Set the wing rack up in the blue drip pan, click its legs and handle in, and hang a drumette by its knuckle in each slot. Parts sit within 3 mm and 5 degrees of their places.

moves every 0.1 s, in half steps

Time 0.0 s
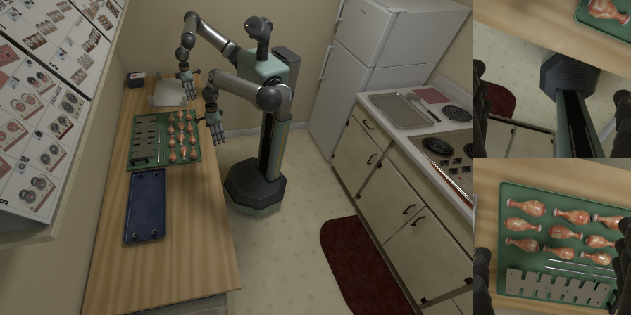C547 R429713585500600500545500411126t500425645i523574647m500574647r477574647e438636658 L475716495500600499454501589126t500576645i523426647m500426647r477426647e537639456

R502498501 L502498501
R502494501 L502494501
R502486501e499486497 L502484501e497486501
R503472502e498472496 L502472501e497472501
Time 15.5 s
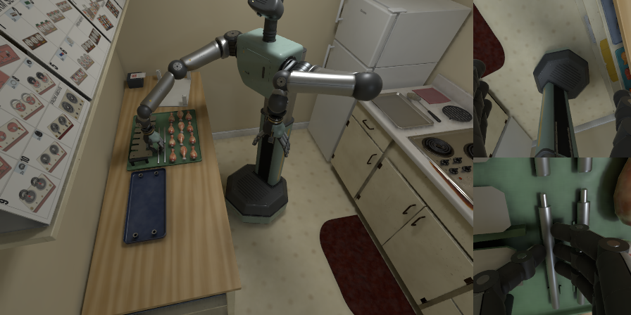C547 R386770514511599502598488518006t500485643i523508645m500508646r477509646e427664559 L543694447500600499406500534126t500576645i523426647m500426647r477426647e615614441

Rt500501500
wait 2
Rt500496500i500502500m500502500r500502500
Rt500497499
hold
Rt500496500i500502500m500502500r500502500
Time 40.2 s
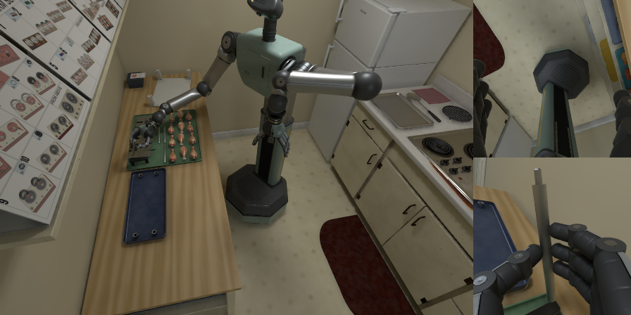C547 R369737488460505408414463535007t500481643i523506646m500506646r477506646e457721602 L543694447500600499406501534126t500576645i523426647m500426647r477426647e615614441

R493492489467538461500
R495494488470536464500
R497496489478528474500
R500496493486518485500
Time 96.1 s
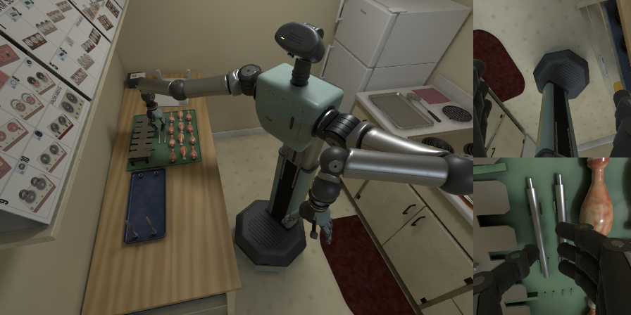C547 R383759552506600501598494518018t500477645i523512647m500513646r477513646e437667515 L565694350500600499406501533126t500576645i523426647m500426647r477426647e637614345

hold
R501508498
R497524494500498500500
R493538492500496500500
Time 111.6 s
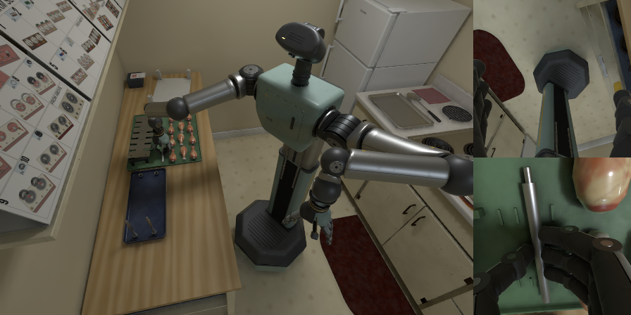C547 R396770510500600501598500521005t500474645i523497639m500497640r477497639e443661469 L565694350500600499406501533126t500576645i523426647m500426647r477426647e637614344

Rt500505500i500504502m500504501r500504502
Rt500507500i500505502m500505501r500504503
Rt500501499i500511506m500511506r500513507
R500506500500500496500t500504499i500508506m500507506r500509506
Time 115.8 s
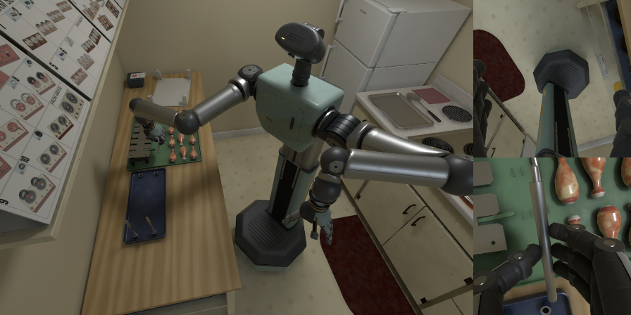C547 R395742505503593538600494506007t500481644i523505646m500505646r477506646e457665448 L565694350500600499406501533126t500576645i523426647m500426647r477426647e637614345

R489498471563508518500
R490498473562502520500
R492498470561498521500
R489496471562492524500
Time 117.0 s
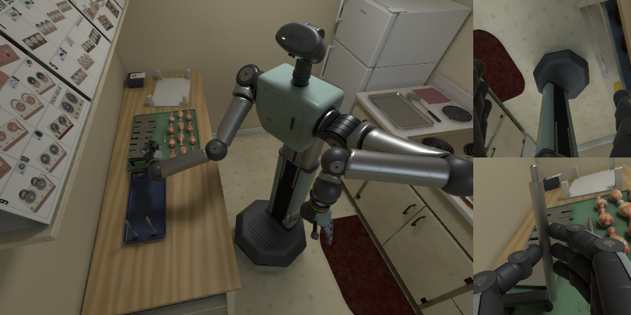C547 R388739489461513591591522536007t500481644i523505646m500506646r477506646e483697444 L565694350500600499406500533126t500576645i523426647m500426647r477426647e637614345

R501498503e476510526
R501498503e475508523
R499496502505494503500e488518525
R495494493518476508500
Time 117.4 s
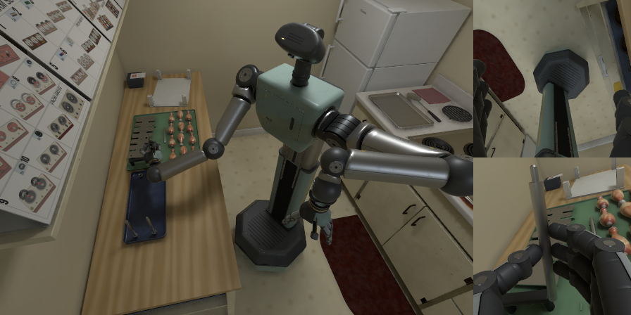C547 R388739489459511591590522538007t500481644i523505646m500506646r477506646e480701450 L565694350500600499406501533126t500576645i523426647m500426647r477426647e637614345

R492494482531458513500
R492492474532448512500e593596563
R492490474528442507500e597600597
R489488475522438501500e592592624
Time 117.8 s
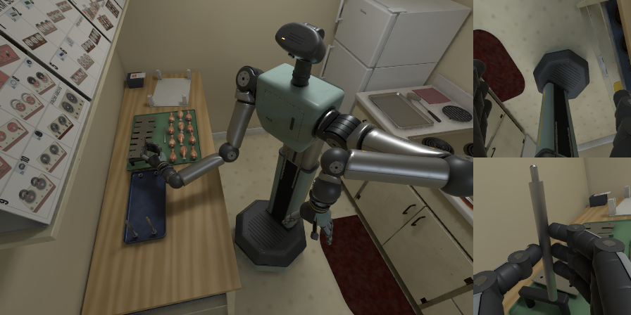C547 R386738483430490571569516570007t500481644i523505646m500506646r477506646e499720463 L565694349500600499406500533126t500576645i523426647m500426647r477426647e637614345

R487488474516436496500e580574638
R488490472511436488500e570552632
R487488474509438484500e560534624
R491486479505452487500e535518596
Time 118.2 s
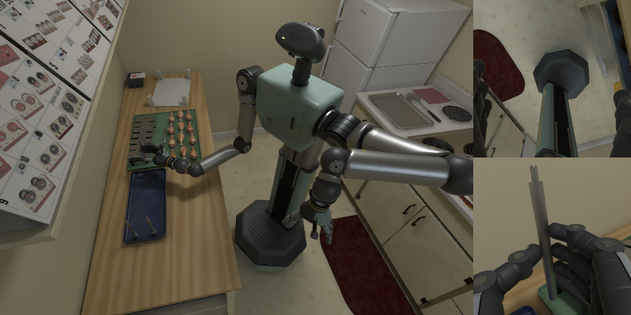C547 R383737476406492532532505595007t500481644i523505646m500506646r477506646e515732491 L565694350500600499406500533126t500576645i523426647m500426647r477426647e637614344

R494488487503468490500
R496492495501482494500
R497496501
hold
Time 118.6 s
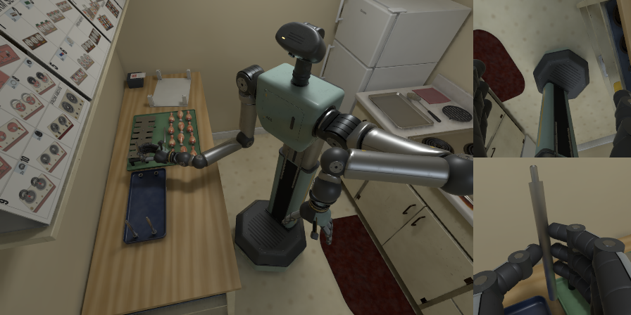C547 R382736474402497517517503598007t500481644i523505646m500506646r477506646e518733500 L565694350500600499406501533126t500576645i523426647m500426647r477426647e637614344

hold
hold
hold
R500498504
R499498506
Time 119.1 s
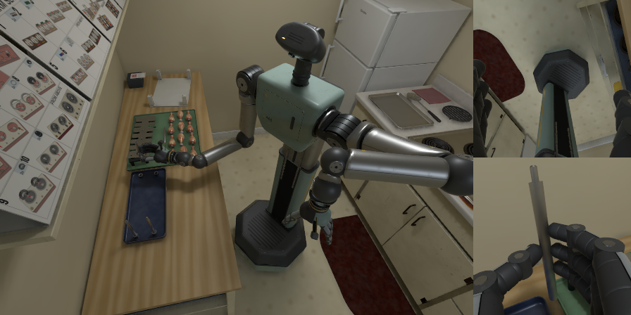C547 R382736474402497517517503598007t500481644i523505646m500506646r477506646e518733500 L565694350500600499406501533126t500576645i523426647m500426647r477426647e637614344

hold
hold
hold
R495510493
R489524480499500497500
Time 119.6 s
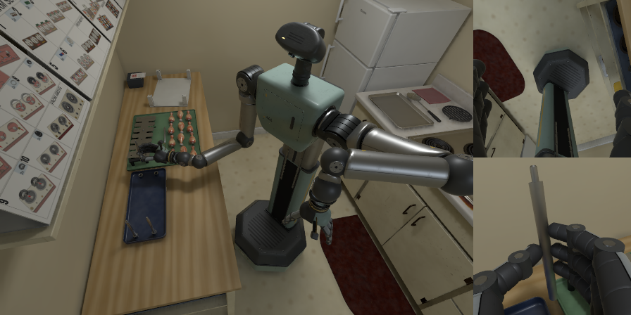C547 R381737474402497517517503598007t500481644i523505646m500506646r477506646e517733500 L565694350500600499406500533126t500576645i523426647m500426647r477426647e637614344

R481544461499498495500
R477558452499498495500
R484556468
R492542486
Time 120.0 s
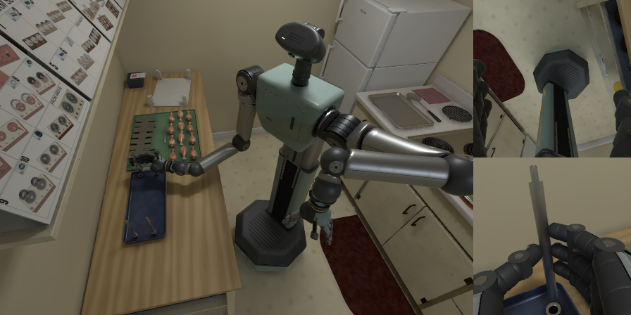C547 R377747465401499516516503599007t500481644i523505646m500506646r477506646e512732492 L565694349500600499406501533126t500576645i523426647m500426647r477426647e637614344

R498522499r500495498
hold
hold
R501498503501498498500
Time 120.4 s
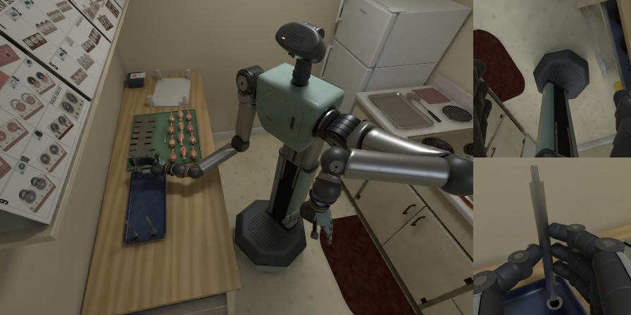C547 R377750464401500516516503599007t500481644i523505646m500506646r477506646e511732491 L565694350500600499406500533126t500576645i523426647m500426647r477426647e637614345

hold
hold
hold
hold
R501502503
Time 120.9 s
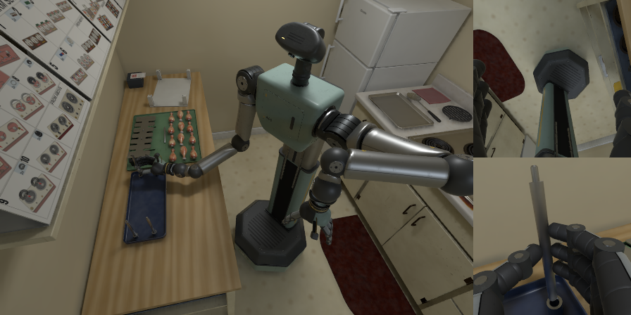C547 R377750464401500516516502599007t500481644i523505646m500506646r477506646e511732492 L565694350500600499406501533126t500576645i523426647m500426647r477426647e637614344

R499506502499502497500
R499508502
R499510502
R501510503
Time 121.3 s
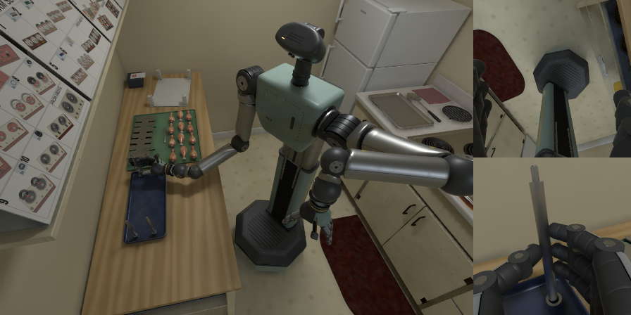C547 R377752464401501516516502599007t500481644i523505646m500506646r477506646e511732491 L565694350500600499406500533126t500576645i523426647m500426647r477426647e637614344

R501506503
hold
R499500502
hold
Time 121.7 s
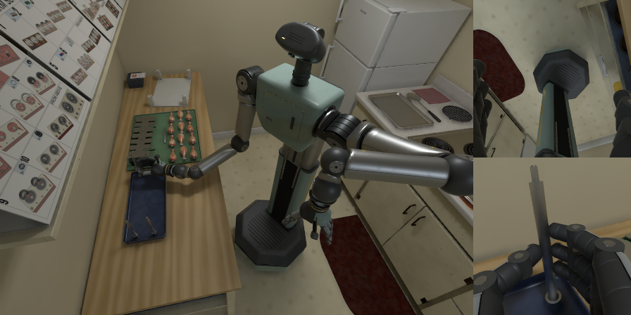C547 R377753464401501516516502599007t500481644i523505646m500506646r477506646e511732490 L565694350500600499406501533126t500576645i523426647m500426647r477426647e637614344

hold
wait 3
R502500501
hold
hold
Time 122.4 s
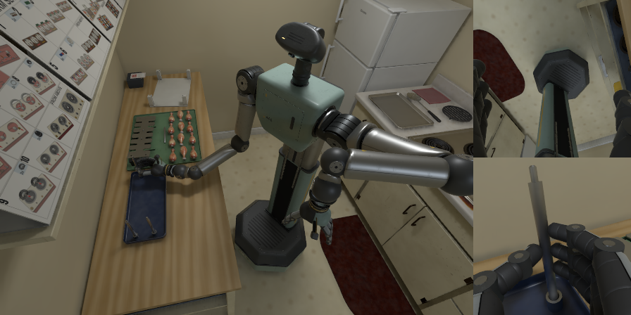C547 R377753464401501516516502599007t500481644i523505646m500506646r477506646e511732490 L565694350500600499406500533126t500576645i523426647m500426647r477426647e637614344

hold
R499508502
R499518502
R499520502498500499500
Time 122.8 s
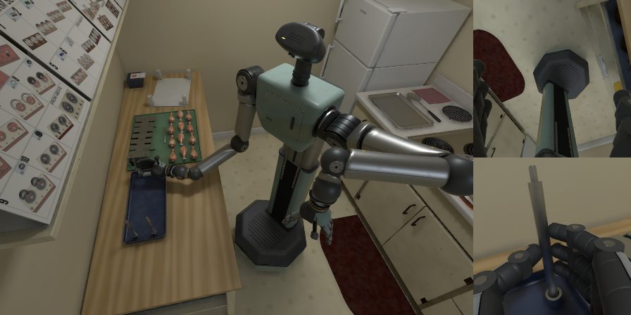C547 R377755464401501516516502599007t500481644i523505646m500506646r477506646e510731490 L565694350500600499406501533126t500576645i523426647m500426647r477426647e637614344

R501518503
R501514503
R501510503
hold
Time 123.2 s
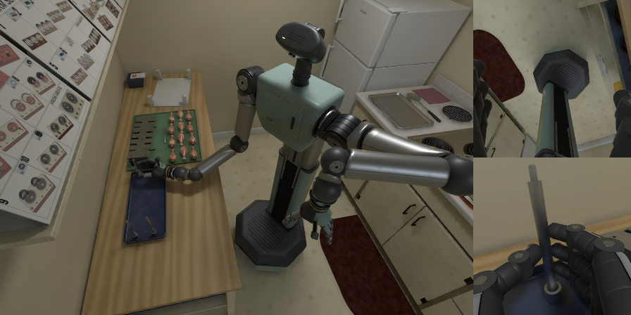C547 R377758464401501517517503599007t500481644i523505646m500506646r477506646e509731489 L565694350500600499406500533126t500576645i523426647m500426647r477426647e637614344

hold
hold
R500504500
R500502500
R499498502
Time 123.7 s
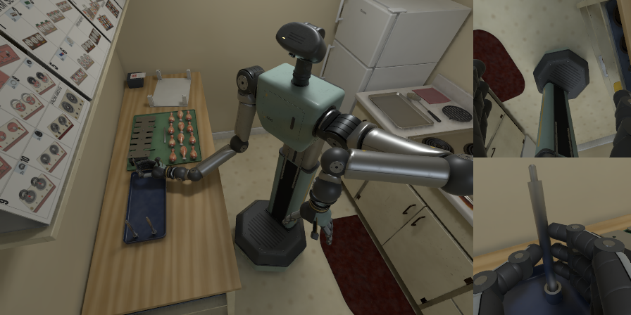C547 R377758464401502517517503599007t500481644i523505646m500506646r477506646e509731489 L565694350500600499406500533126t500576645i523426647m500426647r477426647e637614344

R502494501
R502492501
R499490502
hold
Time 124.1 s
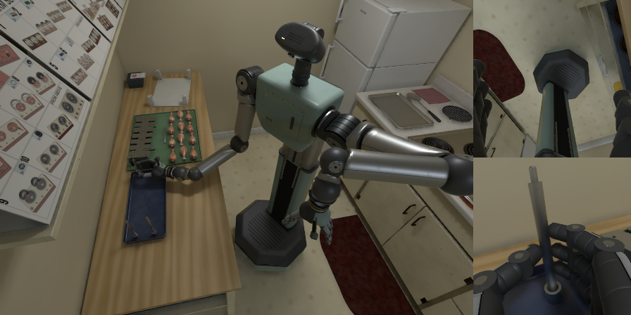C547 R377757464401503516517502599007t500481644i523505646m500506646r477506646e510731489 L565694350500600499406501533126t500576645i523426647m500426647r477426647e637614344

hold
hold
Rt500497500i500504501m500503500r500503500
Rt500495500i500503500
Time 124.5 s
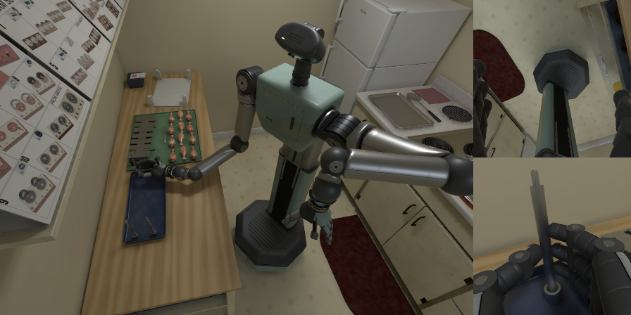C547 R377757464401502516516502599006t500482644i523505646m500506646r477506646e510731489 L565694350500600499406501533126t500576645i523426647m500426647r477426647e637614345

Rt500493501
R501502503i500504501m500503500r500503500
Rt500499500i500505501m500504500r500504500
Rr500503501
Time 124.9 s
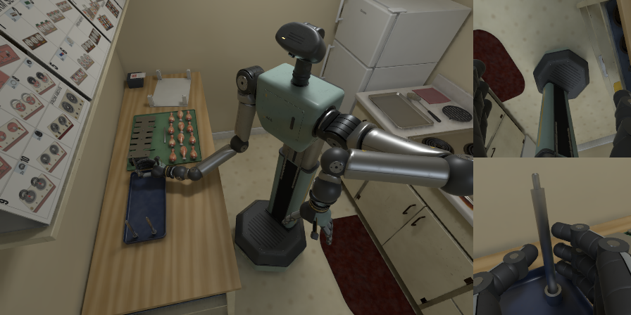C547 R376756464401502516516503599016t500476645i523510646m500510646r477510646e510731489 L565694350500600499406500533126t500576645i523426647m500426647r477426647e637614344

Rt500501500i500503500m500503500
Rr500501501
Rr500501500
Ri500501500
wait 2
R516498500
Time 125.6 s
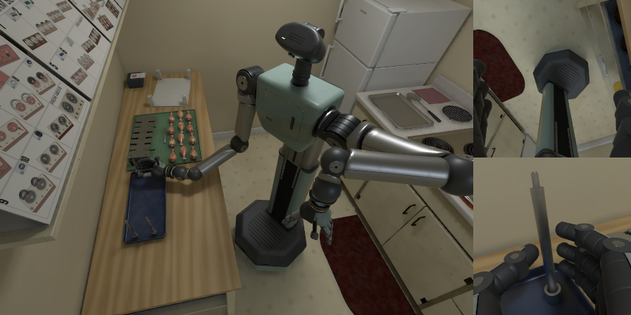C547 R376756464401502516516503599018t500477644i523513647m500512646r477513646e510731489 L565694350500600499406501533126t500576645i523426647m500426647r477426647e637614344

R532492497
R537466496e530506515
R533434498
R521408503
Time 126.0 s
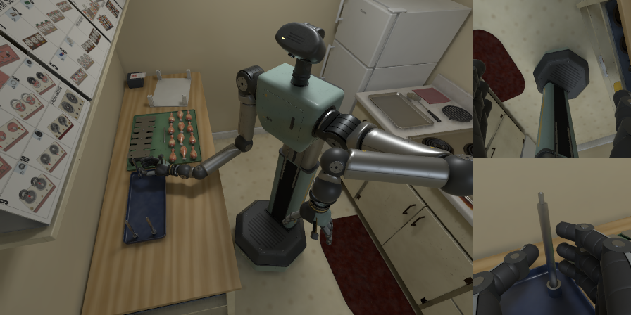C547 R383749463401502516516503599018t500477644i523513647m500512646r477513646e517732492 L565694350500600499406501533126t500576645i523426647m500426647r477426647e637614344

R510402510499502497500
R505422540494510483500
R507450573487518467500
R507472596481526457500
